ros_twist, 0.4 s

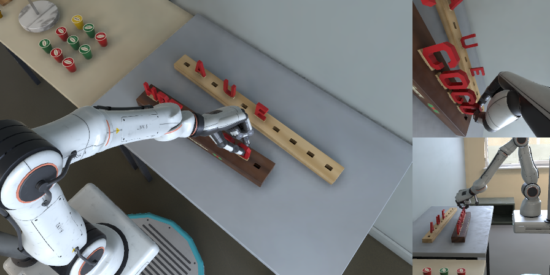R 569 -106 114, 9 -66 -75, 100 5 7, 2, tips 21 48 176, 23 79 179, 9 65 89, -14 61 80, -31 59 72. Base. Camera 193 -308 1035, 31 30 -90, 66 -75 -2

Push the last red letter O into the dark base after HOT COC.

twist: {linear: {x: 0.002, y: 0.006, z: 0.047}, angular: {x: 0.00, y: 0.00, z: 0.00}}
gripper: {position: 0.017}
thumb: {thumb_x: -0.001, thumb_y: -0.030, thumb_z: 0.001}
index: {index_x: -0.005, index_y: 0.035, index_z: 0.000}
middle: {middle_x: 0.000, middle_y: -0.005, middle_z: 0.012}
ring: {ring_x: -0.001, ring_y: -0.009, ring_z: 0.012}
little: {little_x: -0.002, little_y: -0.004, little_z: 0.008}
cmd_vel: {linear: {x: 0.000, y: 0.000}, angular: {z: 0.000}}
